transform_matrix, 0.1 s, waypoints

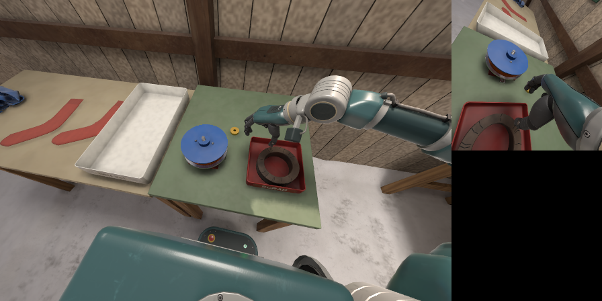R 434 -38 979, 0 1 -100, 42 91 1, 68, tips 15 5 124, 23 88 125, 7 88 125, -10 40 65, -22 39 60. Base. Camera 119 10 1381, 51 11 -85, 20 -98 0
matrix: -0.907 0.422 0.004 0.434 0.422 0.907 0.010 -0.038 0.001 0.011 -1.000 0.979; gripper: 0.068; thumb: 0.015 0.005 0.124; index: 0.023 0.088 0.125; middle: 0.007 0.088 0.125; ring: -0.010 0.040 0.065; little: -0.022 0.039 0.060
base: 0.000 0.000 0.000

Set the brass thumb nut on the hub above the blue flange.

matrix: -0.998 0.067 0.005 0.445 0.067 0.998 0.001 -0.083 -0.005 0.001 -1.000 0.923; ring: -0.010 0.040 0.066; little: -0.021 0.040 0.060
